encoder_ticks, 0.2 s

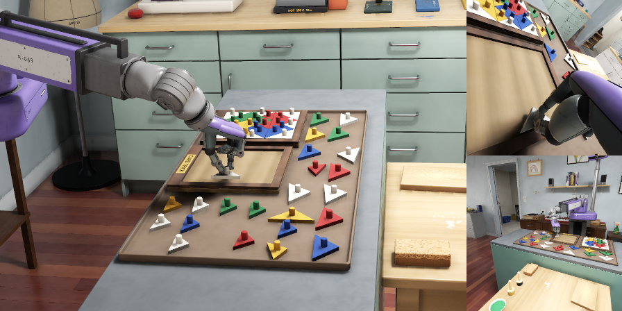R joints 33 83 79 36 -70 -75, 602 -232 54, 1 0 -100, 84 54 0, 0, tips 15 38 121, 16 61 122, 7 33 73, -8 29 66, -17 31 59. Torso joints 701. Base. Camera 630 -1771 688, -1 93 -37, 100 -2 -6
2426,2993,79,2456,1255,1200,0,15,38,121,16,61,122,7,33,73,-8,29,66,-17,31,59,701,0,0,2048

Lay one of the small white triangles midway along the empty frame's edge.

2427,2989,79,2460,1258,1202,0,16,45,119,17,55,121,7,33,73,-8,29,65,-17,31,59,701,0,0,2048
